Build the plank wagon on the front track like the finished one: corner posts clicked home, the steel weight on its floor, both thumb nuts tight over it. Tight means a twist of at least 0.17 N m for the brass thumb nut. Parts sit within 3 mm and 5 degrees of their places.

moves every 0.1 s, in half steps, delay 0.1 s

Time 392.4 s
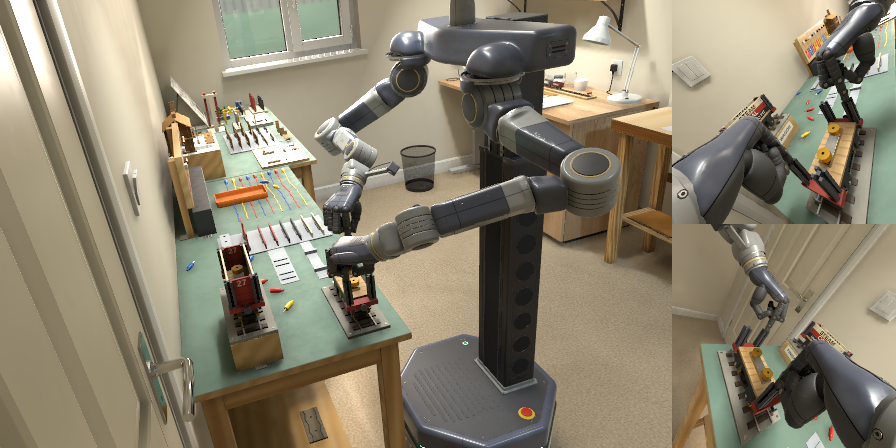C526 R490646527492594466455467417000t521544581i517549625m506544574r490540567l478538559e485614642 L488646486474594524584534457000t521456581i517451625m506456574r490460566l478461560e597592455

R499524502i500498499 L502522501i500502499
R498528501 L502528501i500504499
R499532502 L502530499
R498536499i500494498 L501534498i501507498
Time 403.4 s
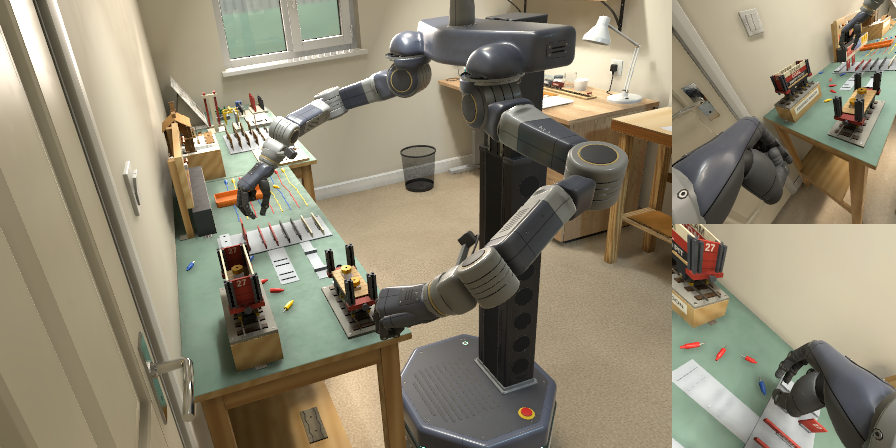C526 R426644580497600494410494456015t515532624i524561625m506562625r490540566l478539559e486594666 L509644436487592537595523477000t521456581i517452625m506456574r490460566l478461560e599589455

R446526561507518496500r500500501
R462538543505514497500
R477548527504510499500
R492546514 L501498502
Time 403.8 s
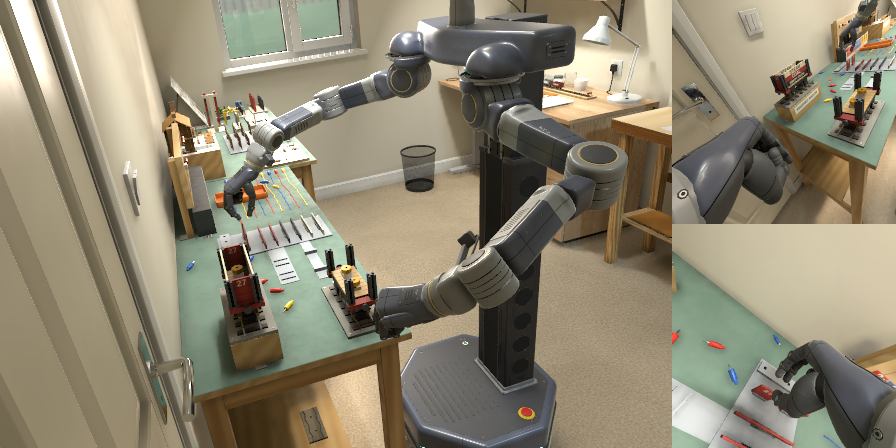C526 R414651593500600499405500469017t515530624i524562625m506563626r490540566l478539559e486594666 L509644436487592537595523477000t521456581i517452625m506456574r490460566l478461560e599589455

R498534506
R502516501
hold
hold
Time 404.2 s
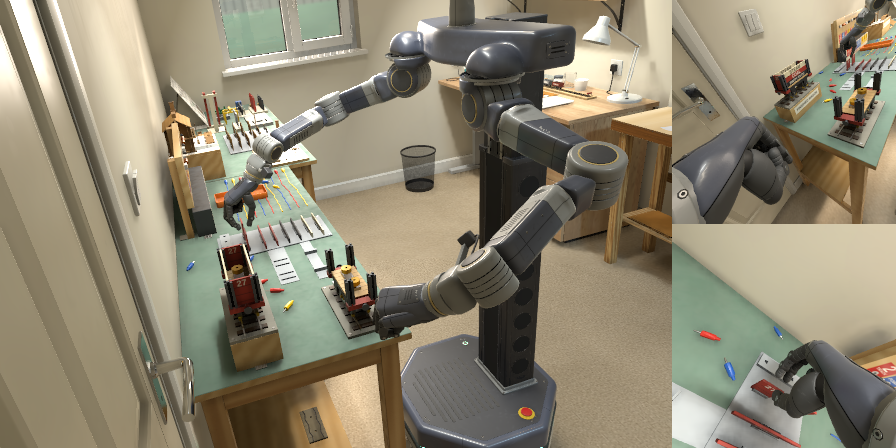C526 R413659595500600500404500471017t515530624i524562625m506563626r490540566l478539559e486598665 L509644437487592537595523477000t521456581i517452625m506456574r490460566l478461560e599589455

hold
R501500502
R501502502
R502512501
R502524501
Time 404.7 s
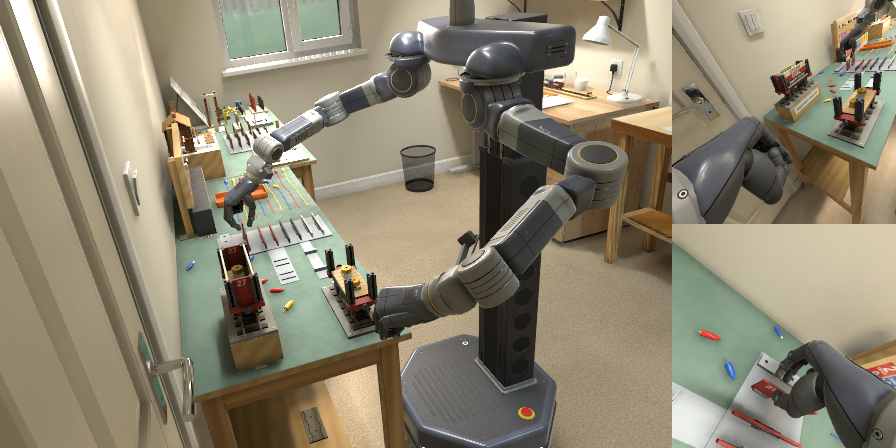C526 R413659594500600500404500471017t515530624i524562625m506563626r490540566l478539559e486598665 L509644436487592537595523477000t521456581i517452625m506456574r490460566l478461560e599589455

R502528501e500508494
R502524501
R501512502
hold
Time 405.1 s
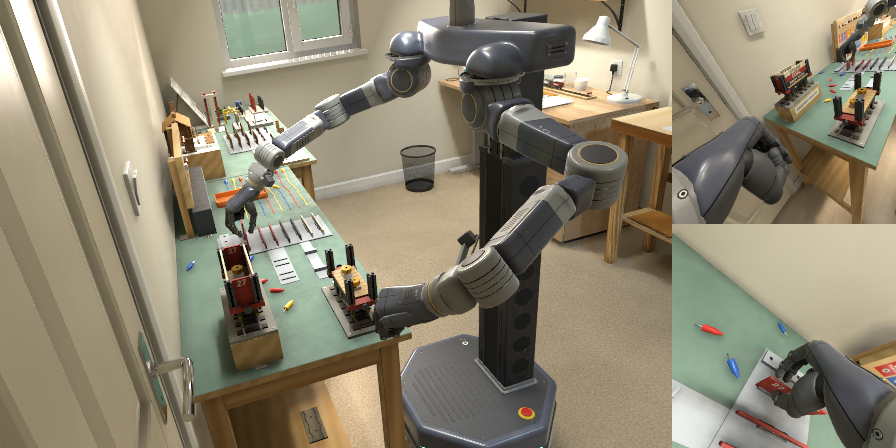C526 R413665594500600500404500471017t515530624i524562625m506563626r490540566l478539559e487600663 L509644436487592537595523477000t521456581i517452625m506456574r490460566l478461560e599589455

hold
hold
Rt500504500i500497500m500494499
hold
Ri500496501m500495500
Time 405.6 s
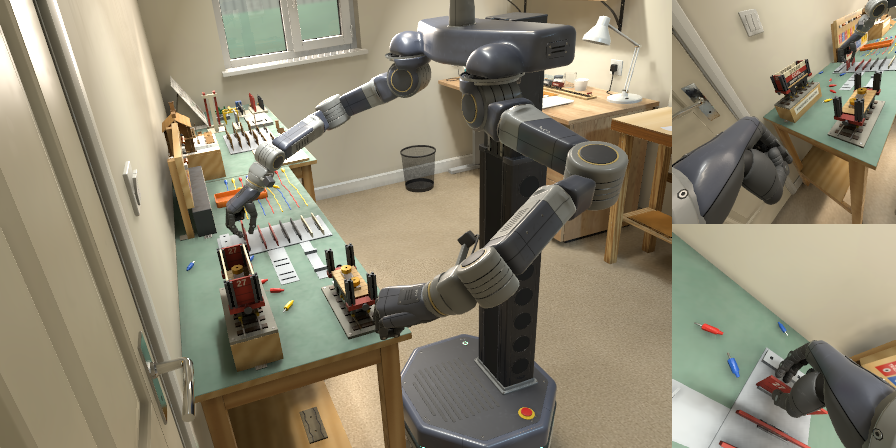C526 R413665594500600500404500471014t515532624i524561625m506560625r490540566l478539559e487600663 L509644436487592537595523477000t521456581i517452625m506456574r490460566l478461560e599589455

Rt500503500i500496500m500496500
Rt500503500i500495500m500496500
Rt500503500i500494500m500495500
Rt500504500i500495500m500495500
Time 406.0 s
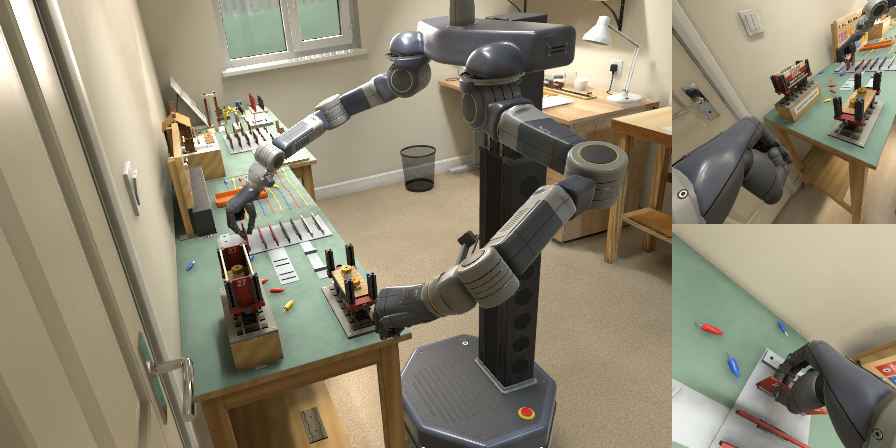C526 R413665594500600500404500471004t515536624i524556625m506555625r490540566l478539559e487600663 L509644436487592537595523477000t521456581i517452625m506456574r490460566l478461560e599589455

Rt500504500i500495500
Rt500502499i500498499m500499499r500500499
Rt501507497i499497498m499498498r500500498l501500499
Rt501511496i498496498m499496497r500500497l501500497
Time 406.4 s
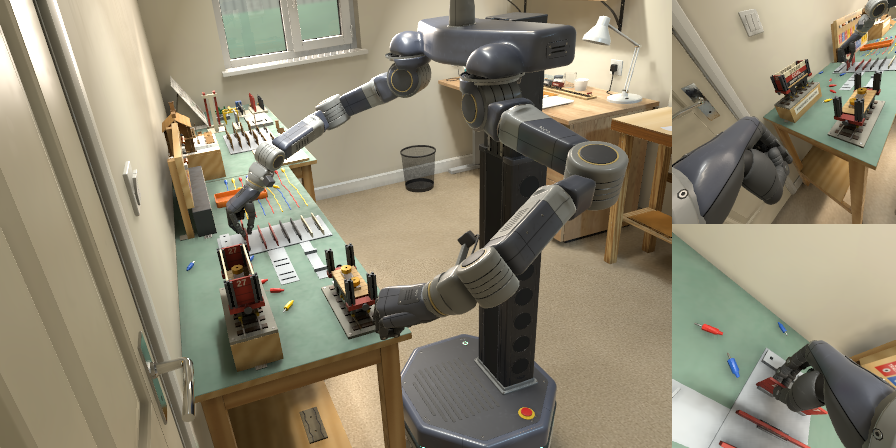C526 R413665594500600500404500471001t515536625i524553626m507553625r490540566l478539559e487600663 L509644436487592537595523477000t521456581i517452625m506456574r490460566l478461560e599589455

Rr500500497
R502490501i499495498m500495498r500500497l501500497
R502474501r500500497l501500498
R505454497500498500500r500500497l501500498
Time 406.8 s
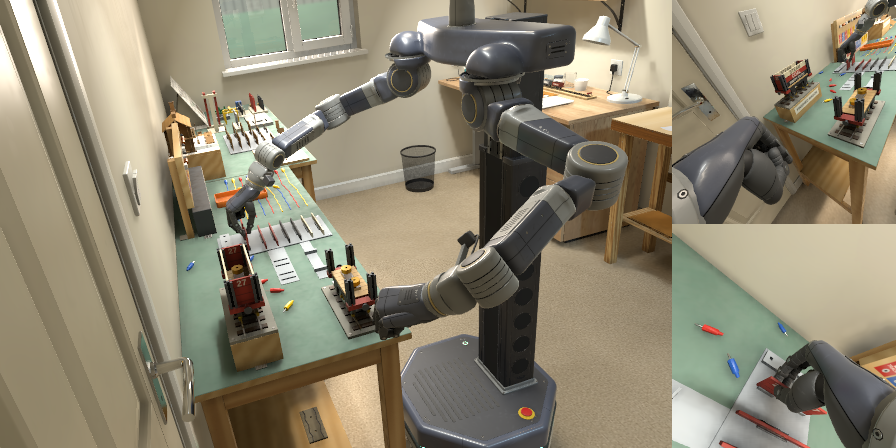C526 R413663594500600500404500471000t515538624i523553625m506553625r490540562l479539556e487600664 L509644436487592537595523477000t521456581i517452625m506456574r490460566l478461560e599589455

R511436491500494500500r500500497l500500498
R524434476500488500500e490466505
R538444457501480502500r500501497l500500498e487468500
R552458438501474502500e486478492
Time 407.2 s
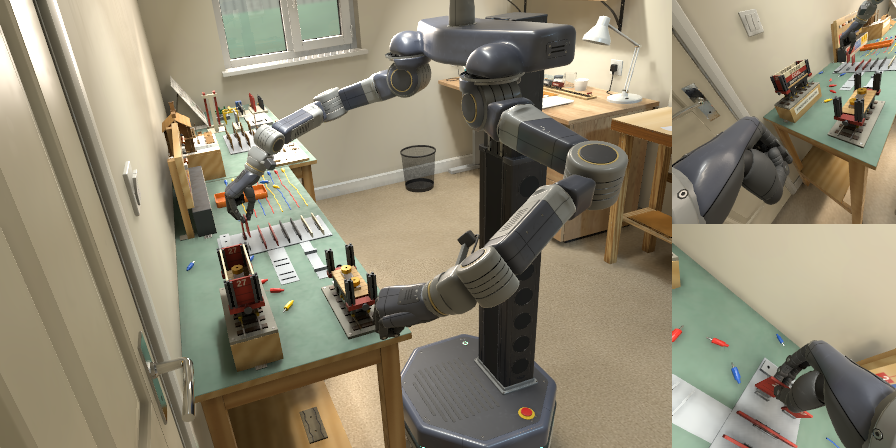C526 R416650590499600500406499465000t515538624i524553625m506553625r490540559l479539554e485595665 L509644437487592537595523477000t521456581i517452625m506456574r490460566l478461560e599589455

R562470427501468502500e486488485
R565478423501466502500r500501499l500501499e484492478
R565480423501466502500e481494471
R565478423501466504500e480490469
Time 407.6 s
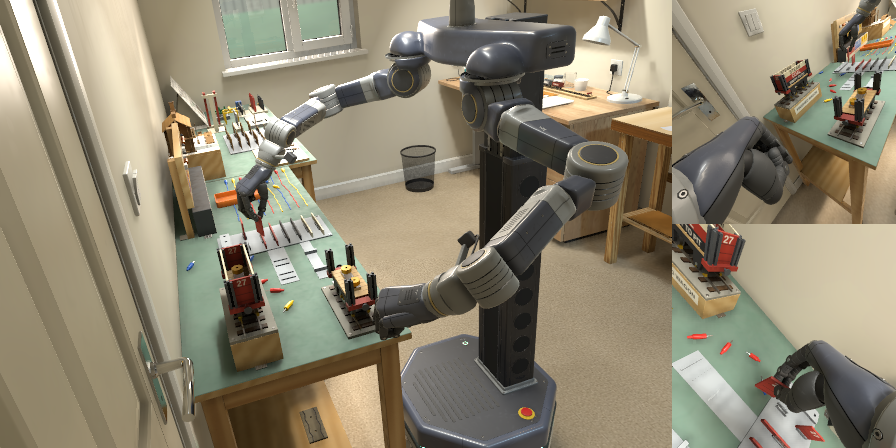C526 R429644574497600501418498443000t515538624i524553625m506553625r490541557l479540552e482591663 L509644436487592537595523477000t521456581i517452625m506456574r490460566l478461560e599589455

R565478423501466504500r499501499l500501499e477486464
R567478424501466502500e477488460
R567478424501466502500e476488453
R565478423501466504500t501510497m499495497r500502499l500501500e476486447
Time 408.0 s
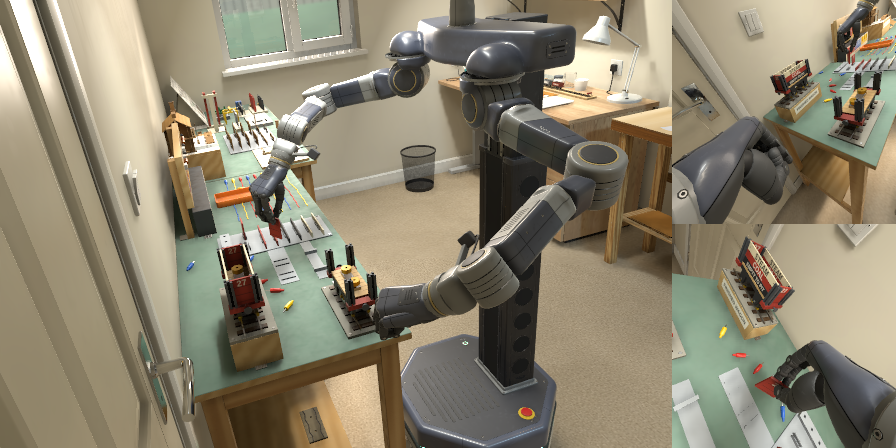C526 R443640556494600502435497424000t515538624i524553625m506553625r490542556l478541551e478589655 L509644436487592537595523477000t521456581i517452625m506456574r490460566l478461560e599589455

R565478423501466504500e477486443
R565478423501466504500e479486437
R565478423501466504500e482486436
R565478423501466502500e485488433
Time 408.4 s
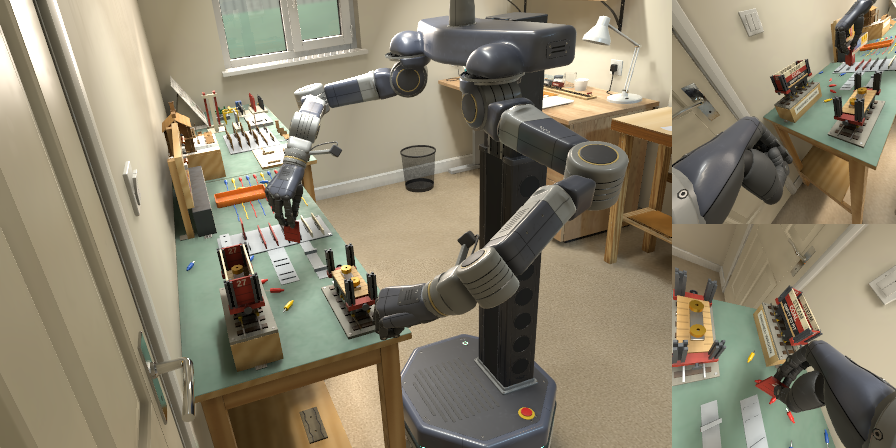C526 R457635538490599501457496410000t515538624i524553625m506553625r490543556l478542551e472585643 L509644436487592537595523477000t521456581i517452625m506456574r490460566l478461560e599589455

R564478425501466502500e488486430
R566478426501466504500e492488429
R564476425501468504500e496484422
R565476423501468502500e501486421
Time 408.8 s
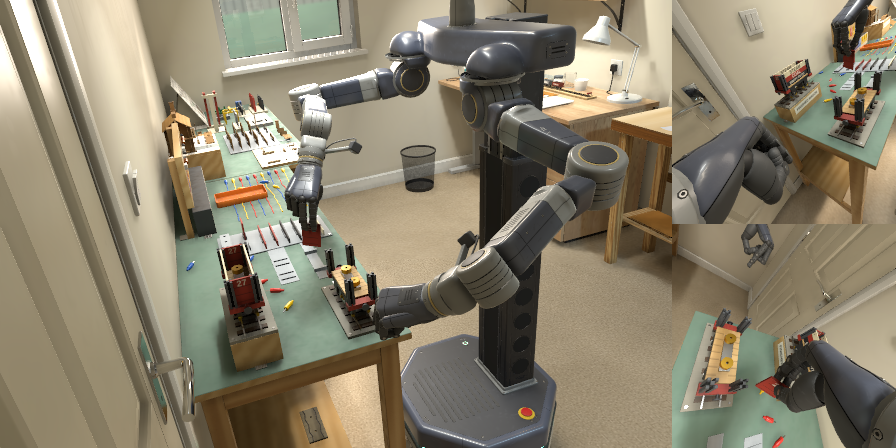C526 R471630521487599499482497402000t515538624i524553625m506553625r490543556l478542551e470582627 L509644436487592537595523477000t521456581i517452625m506456574r490460566l478461560e599589455

R567478424501466502500e507492421
R564478425501466504500e511490420
R564478425499466504500e516486417
R561480428499468504500
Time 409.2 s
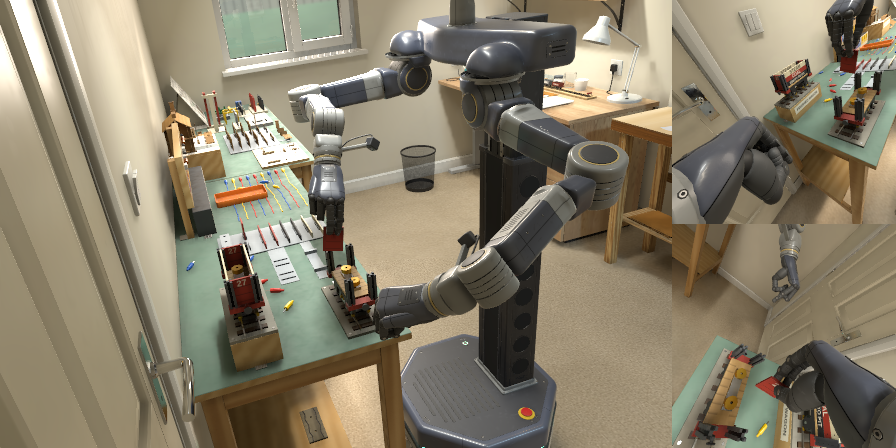C526 R485626503485599498508499400000t515538624i524553625m506553625r490543556l478542551e471579609 L509644436487592537595523477000t521456581i517452625m506456574r490460566l478461560e599589455

R554484437501472502500
R543500452501478502500
R530522469499484502500
R517534484
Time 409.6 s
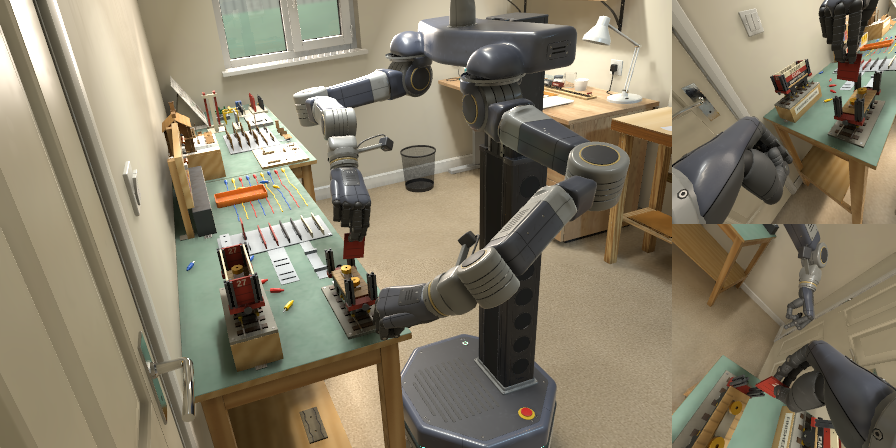C526 R496625490484599496527500404000t515538624i524553625m506553625r490543556l478542551e476578594 L509644436487592537595523477000t521456581i517452625m506456574r490460566l478461560e599589455

R507534496498498499500
R501524502e502510499
R501512504
R501502502
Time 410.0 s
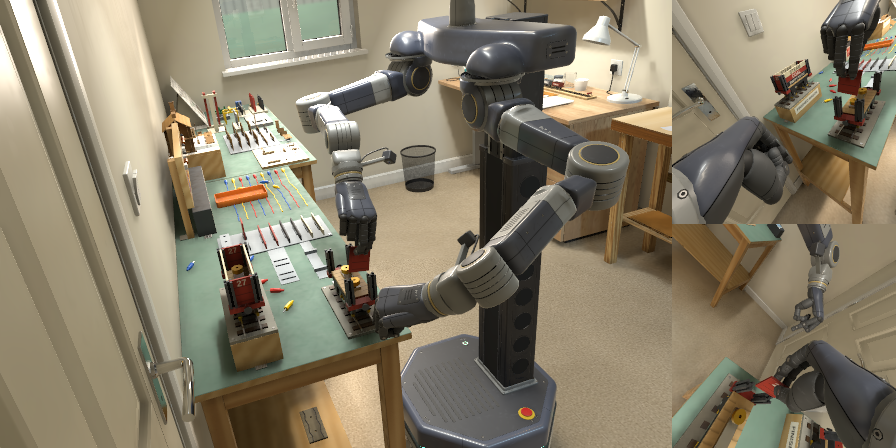C526 R497631489484599495529500404000t515538624i524553625m506553625r490543556l478542551e477582591 L509644436487592537595523477000t521456581i517452625m506456574r490460566l478461560e599589455

hold
hold
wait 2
R501496504
hold
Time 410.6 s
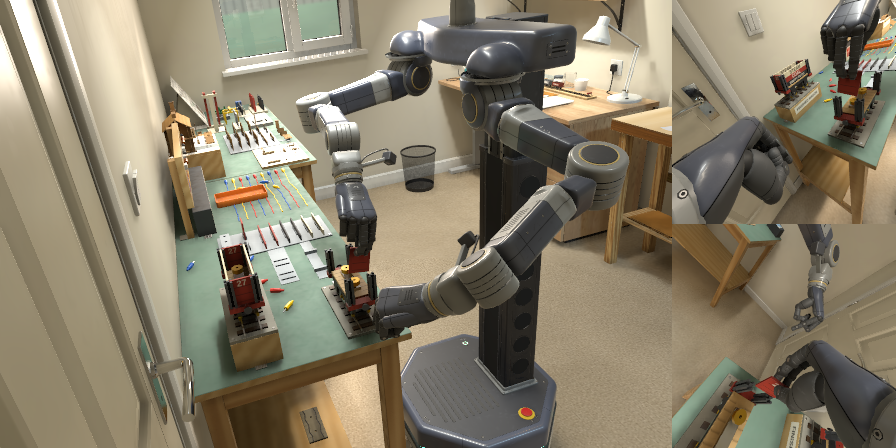C526 R497631488484599495529500404000t515538624i524553625m506553625r490543556l478542551e477582591 L509644436487592537595523477000t521456581i517452625m506456574r490460566l478461560e599589455

hold
hold
R501506502499498502500
R503514503499496504500
R503516503
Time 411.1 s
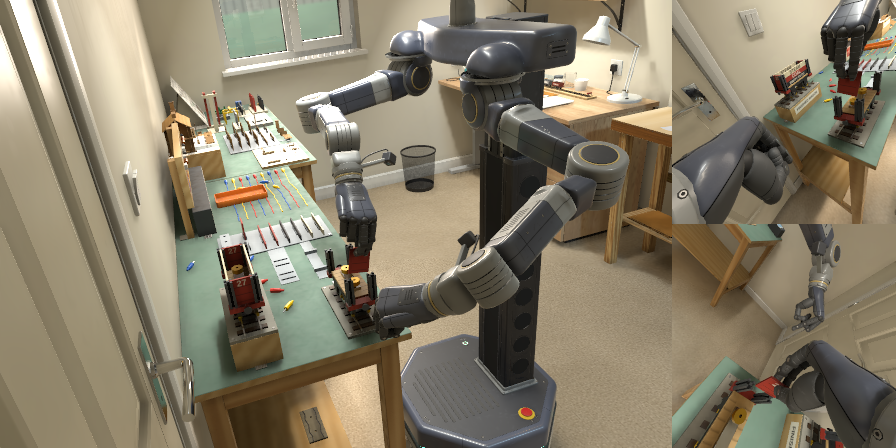C526 R497632489483598494530500405000t515538624i524553625m506553625r490543556l478542551e477582592 L509644436487592537595523477000t521456581i517452625m506456574r490460566l478461560e599589455

R503512503
R503508503501500498500
R503504503501500496500
R501502502502500492500
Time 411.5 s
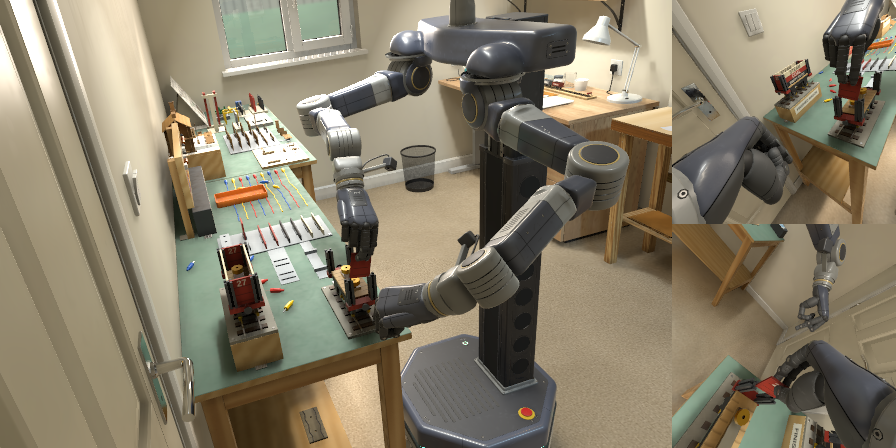C526 R497635489483598494531500405000t515538624i524553625m506553625r490543556l478542551e478584592 L509644436487592537595523477000t521456581i517452625m506456574r490460566l478461560e599589455

R498502501503500489500
R496502501504500487500
R496502501504500487500
R494502500504500487500
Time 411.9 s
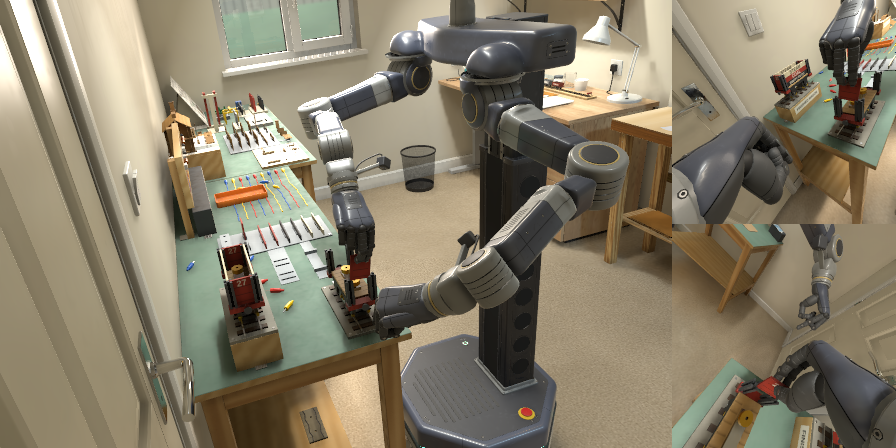C526 R496636488492600497531500405000t515538624i524553625m506552625r490543556l478542551e478586591 L509644436487592537595523477000t521456581i517452625m506456574r490460566l478461560e599589455

R494502500503500489500
R496502501502500492500
R495502503
hold
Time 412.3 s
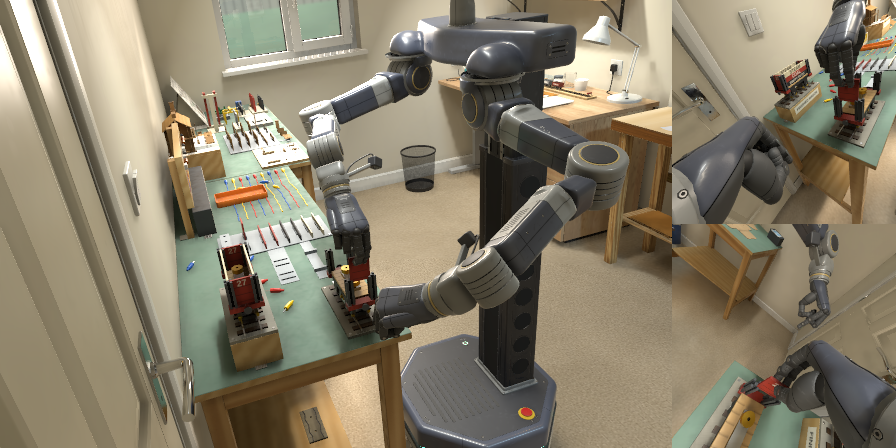C526 R495637488499600499531500405000t515538624i524553625m506552625r490543556l478542551e479588590 L509644436487592537595523477000t521456581i517452625m506456574r490460566l478461560e599589455

hold
hold
R501516502
R501534502e504514499
R501546502501500498500e507520496
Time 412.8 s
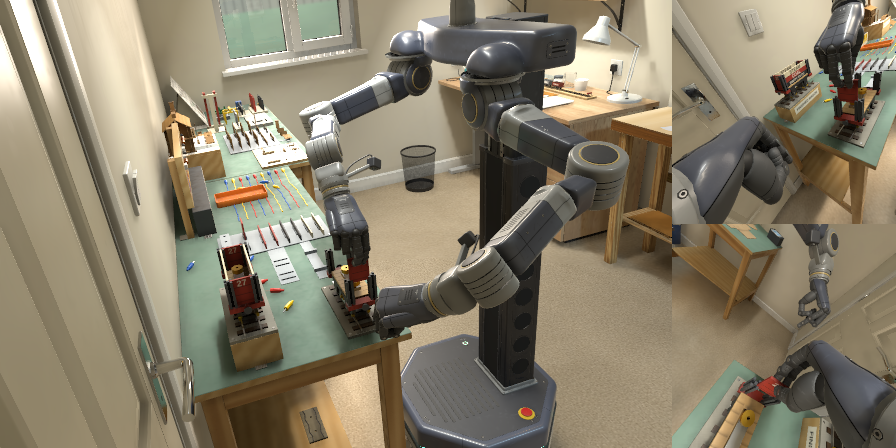C526 R495638488499600499531500405000t515538624i524553625m506553625r490543556l478542551e480589590 L509644436487592537595523477000t521456581i517452625m506456574r490460566l478461560e599589455

R499548502e509524497
R501540502e509522498
R501526502e507516496
R501512502t500511496e504504495
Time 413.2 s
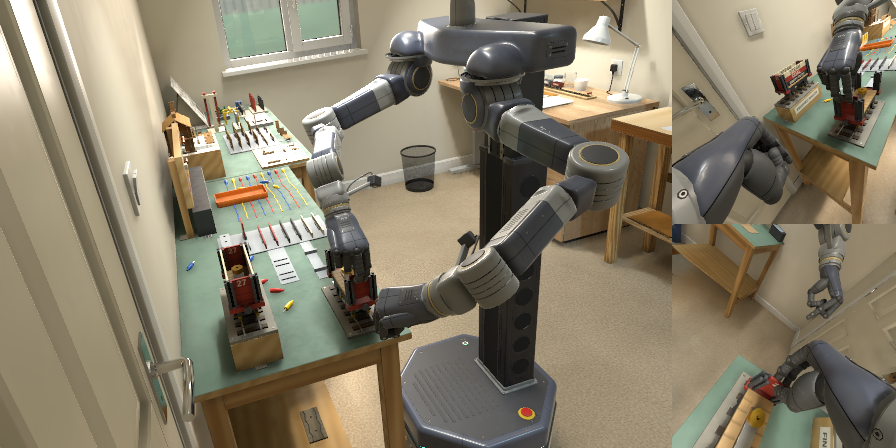C526 R495648488500600500531500405000t515538624i524553625m506553625r490543556l478542551e481593590 L509644436487592537595523477000t521456581i517452625m506456574r490460566l478461560e599589455

hold
hold
hold
hold
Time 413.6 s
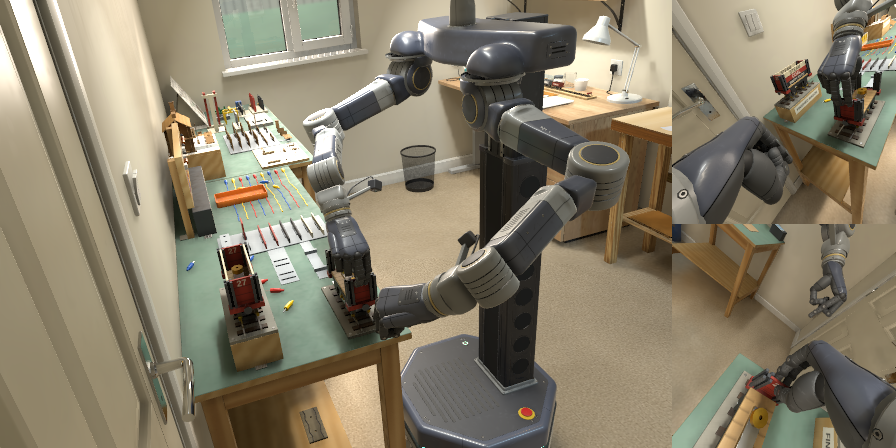C526 R495650488500600500531500405000t515538624i524553625m506553625r490543556l478542551e481593590 L509644436487592537595523477000t521456581i517452625m506456574r490460566l478461560e599589455

hold
Rt500508498i499496499m500496499
Rt500503499i500499499m500499499
Rt500499500i500501500m500501500
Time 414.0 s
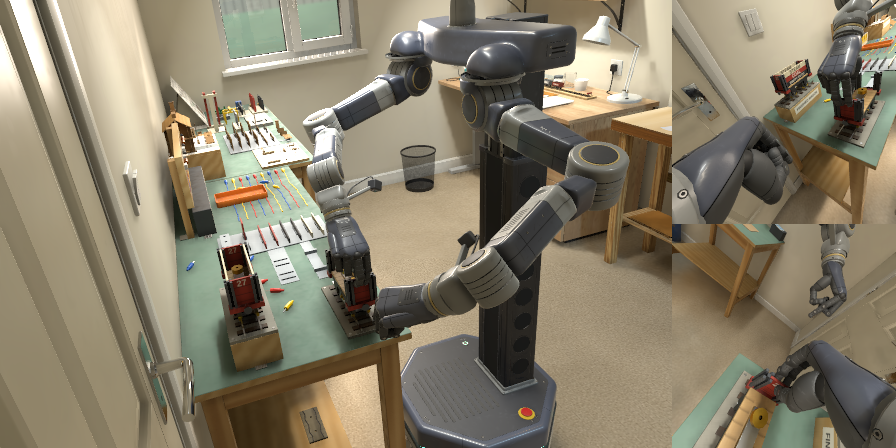C526 R495650488500600500531500405000t515538624i524553625m506553625r490543556l478542551e481593590 L509644436487592537595523477000t521456581i517452625m506456574r490460566l478461560e599589455

Rt500498500i500502500m500502500
Rt500497500i500503500m500503500
Rt500496500i500504500m500504500
Rt500495500i500507500m500507500r500498503l501498503
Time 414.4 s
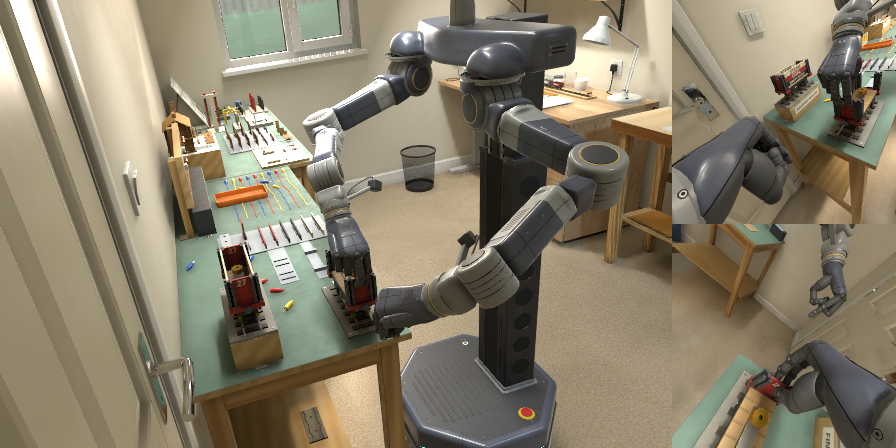C526 R495650488500600500531500405005t515535624i524556625m506555625r490543556l478542551e481593590 L509644436487592537595523477000t521456581i517452625m506456574r490460566l478461560e599589455

Ri500506500m500506500r500496505l500499503
Rr500499505l500499504
Rr500499503l500499502
Rr500500502l501498504
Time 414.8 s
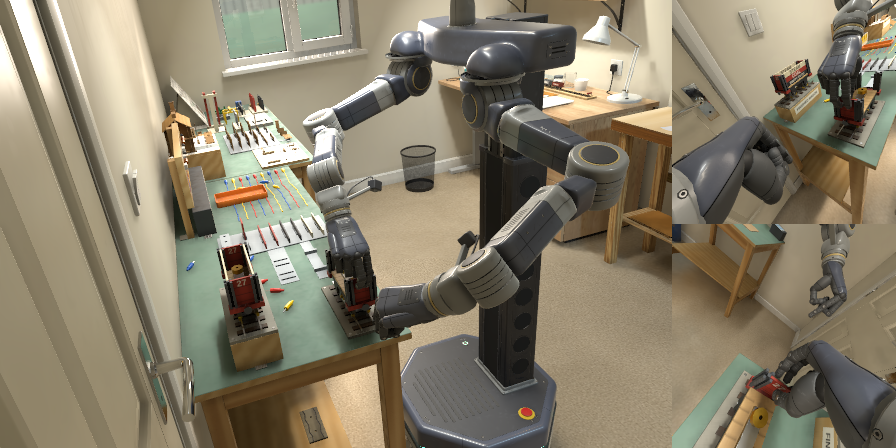C526 R495650488500600500531500405016t515531624i524562625m506562625r490541561l478541555e481594590 L509644436487592537595523477000t521456581i517452625m506456574r490460566l478461560e599589455

R501496502r500500502l501499504
R501492502m501501500r500500502
R501478502r500500502
R501462504r500500502
R497450511500502500500r500500502l500500501
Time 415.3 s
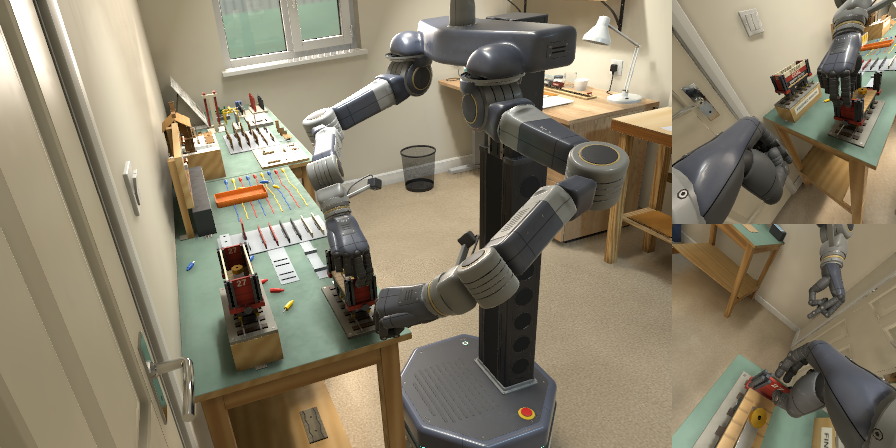C526 R495648488500600500531500405016t515531624i524562625m506563625r490541564l479539559e481593590 L509644436487592537595523477000t521456581i517452625m506456574r490460566l478461560e599589455

R489446522500506500500r500500502
R475462541501514498500
R461484559500520500500e472488560
R450500577500526500500e470494579
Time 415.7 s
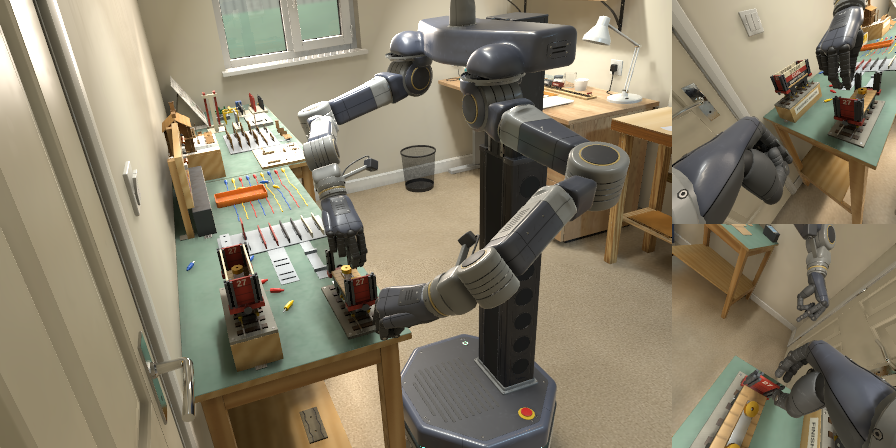C526 R492638492501600500525500403017t515531624i524562625m507563625r490540566l478539560e477589595 L509644436487592537595523477000t521456581i517452625m506456574r490460566l478461560e599589455

R443506587500530500500e475502591
R440508589500532500500e482504589
R440508589500532500500e489502586
R442508589502532499500e495502586
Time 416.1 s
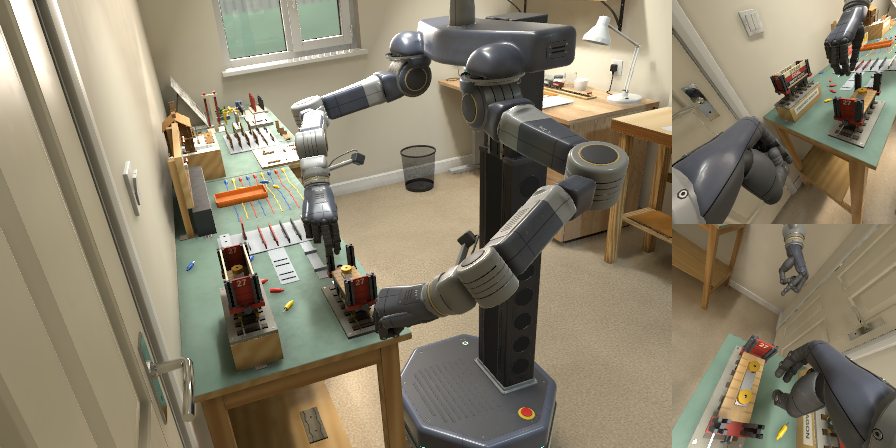C526 R479639510500600499503499400017t515531624i524562625m507563625r490541566l478539560e472588614 L509644437487592537595523477000t521456581i517452625m506456574r490460566l478461560e599589455

R442506589502530499500e501504582
R440508589502530501500e506504579
R440508589500532500500e511502576
R441506587500532500500e515502575
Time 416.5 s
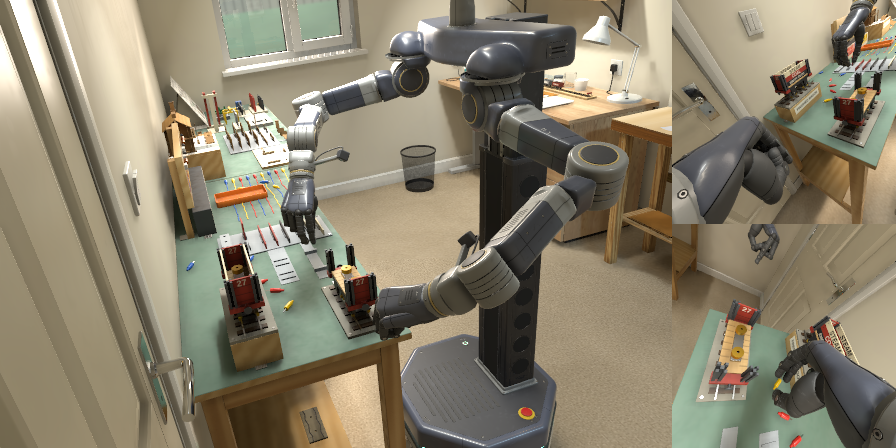C526 R466641529501600500480500402017t515531624i524562625m507563625r490541566l478539560e472589634 L509644436487592537595523477000t521456581i517452625m506456574r490460566l478461560e599589455

R440506589502530501500e519504570
R440508589502530501500e521504563
R441508587500532500500e523502561
R441508587500532500500e526504558
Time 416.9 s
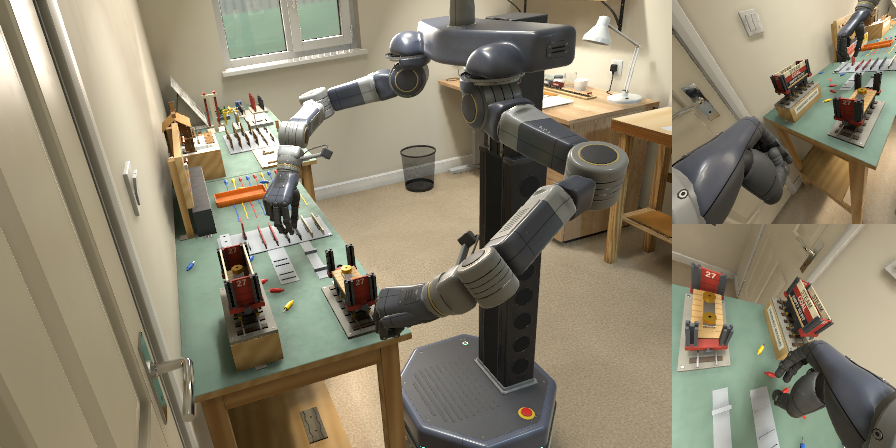C526 R452642548500600500457500410017t515531624i524562625m507563625r490541566l478539560e476590650 L509644436487592537595523477000t521456581i517452625m506456574r490460566l478461560e599589455

R442508589500532500500e527506550
R440508589502532501500e527500550
R440506589502532501500e525502541
R440506589502530501500e525502537
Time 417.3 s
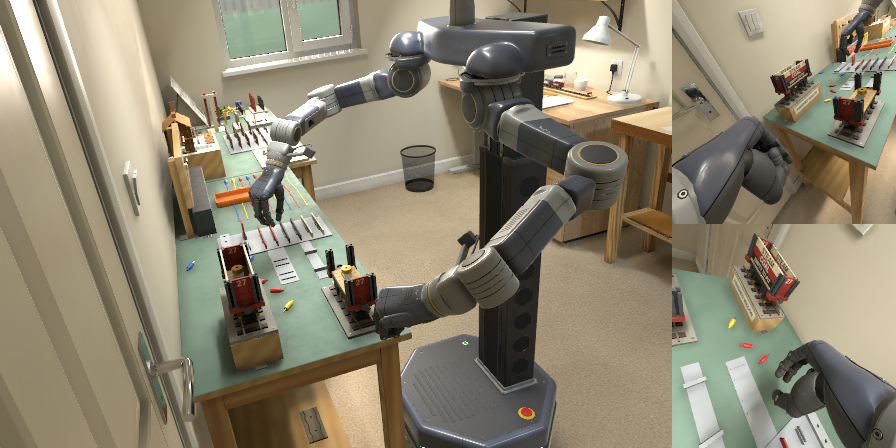C526 R439644568501600500436500423017t515531624i524562625m507563625r490541566l478539560e482591662 L509644436487592537595523477000t521456581i517452625m506456574r490460566l478461560e599589455

R440508589500530500500e524502532
R440508589500532500500e521500527
R440506589500532500500e518502522
R440506589500532500500e514502517
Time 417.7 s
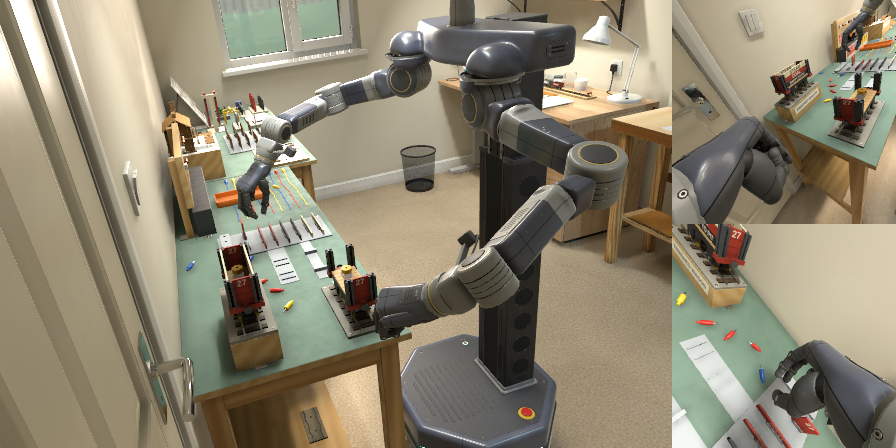C526 R426646587501600500420501441017t515531624i524562625m507563625r490541566l478539560e488591670 L509644436487592537595523477000t521456581i517452625m506456574r490460566l478461560e599589455

R441508587502532501500e509500511
R444510581501528502500e508500509
R452514571501526502500e505504504
R466530552500520500500e501512496
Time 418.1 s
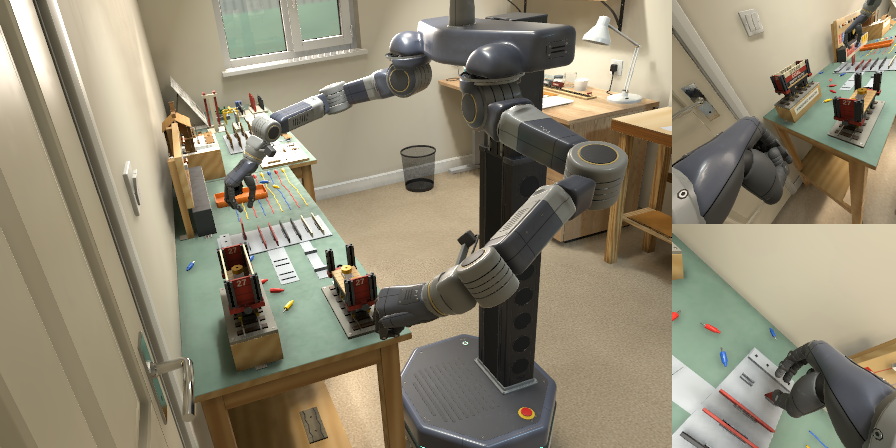C526 R413648605501600500408501461017t515531624i524562625m507563625r490541566l478539560e491591673 L509644437487592537595523477000t521456581i517452625m506456574r490460566l478461560e599589455

R480542534500512500500
R491544516
R498534506
R502518501
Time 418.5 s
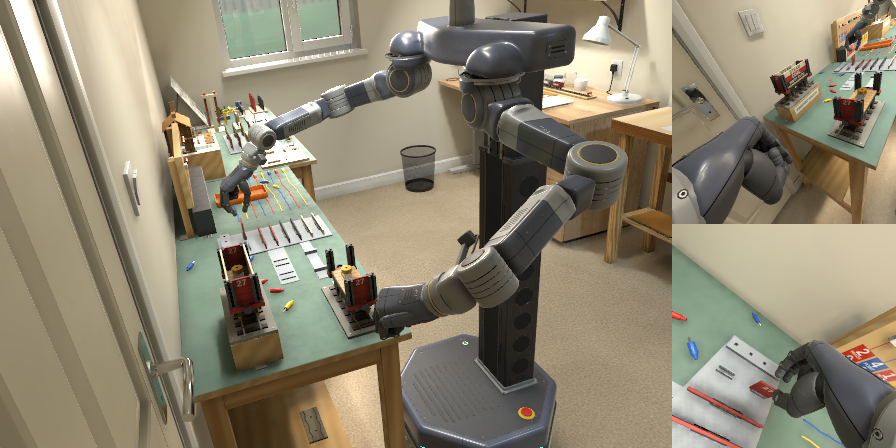C526 R407656614501600500404501471017t515531624i524562625m507563625r490541566l478539560e491595672 L509644437487592537595523477000t521456581i517452625m506456574r490460566l478461560e599589455

R502504501
hold
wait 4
R502500499
hold
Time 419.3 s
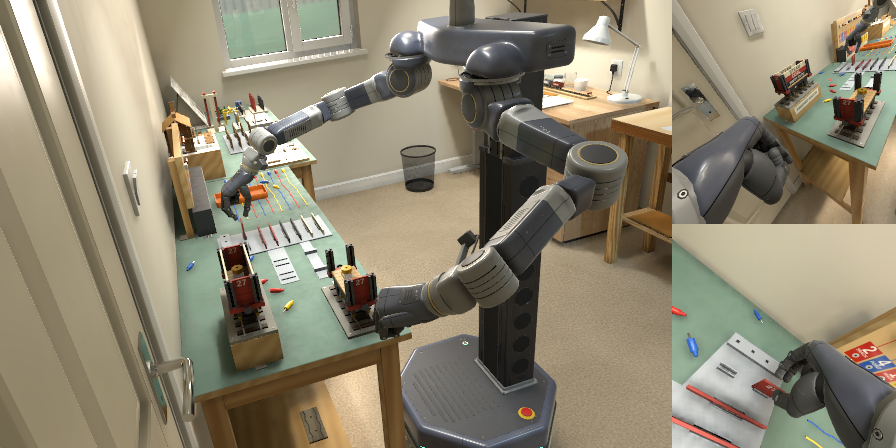C526 R407659613501600500404501470017t515531624i524562625m507563625r490541566l478539560e491596672 L509644437487592537595523477000t521456581i517452625m506456574r490460566l478461560e599589455

hold
R501498502
R501500502
R501512502
R501524502499502502500
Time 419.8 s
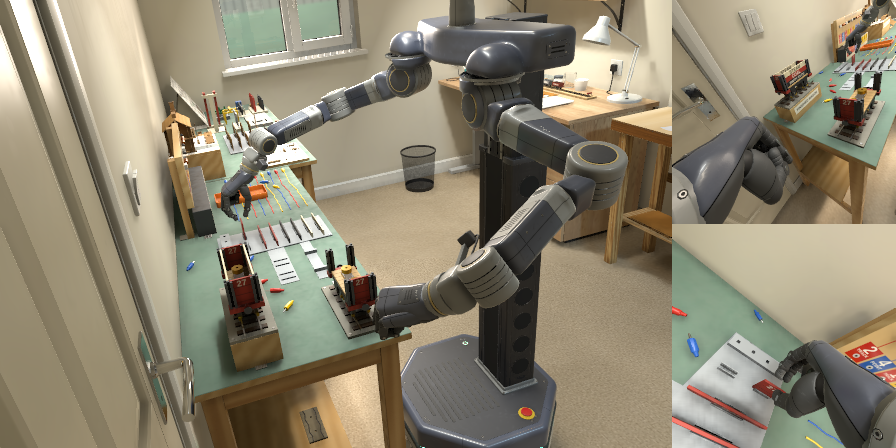C526 R407659613501600500404501470017t515531624i524562625m507563625r490541566l478539560e491597672 L509644437487592537595523477000t521456581i517452625m506456574r490460566l478461560e599589455

R501526502
R501520502
R504512501
hold
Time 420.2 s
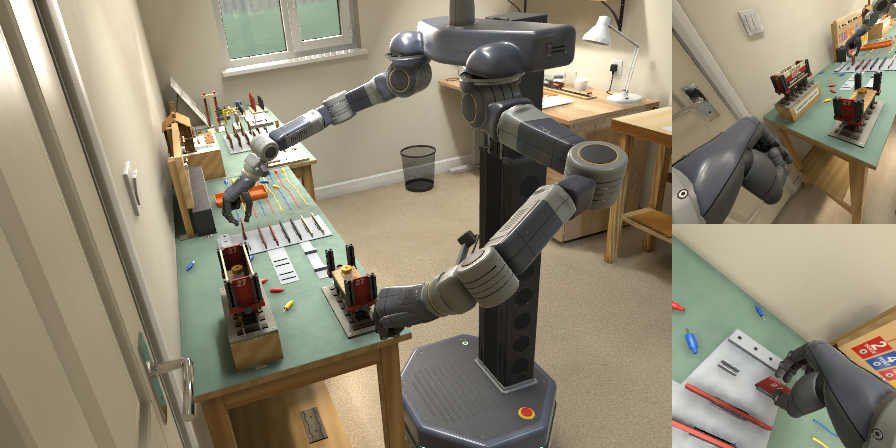C526 R407664613500600500404500471017t515531624i524562625m507563625r490541566l478539560e492600671 L509644437487592537595523477000t521456581i517452625m506456574r490460566l478461560e599589455

hold
hold
Rt500504500i500496500m500495500
hold
Ri500495500
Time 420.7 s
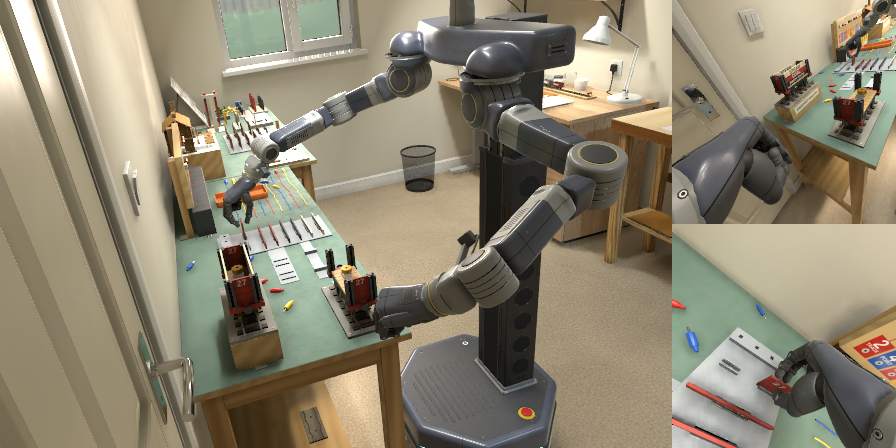C526 R407665613500600500404500471013t515532624i524561625m507561625r490541566l478539560e492600671 L509644437487592537595523477000t521456581i517452625m506456574r490460566l478461560e599589455

Rt500503500i500495500m500495500
Rt500503500i500495500m500495500
Rt500503500i499495500m500495500
Rt500503500i499495500m500495500
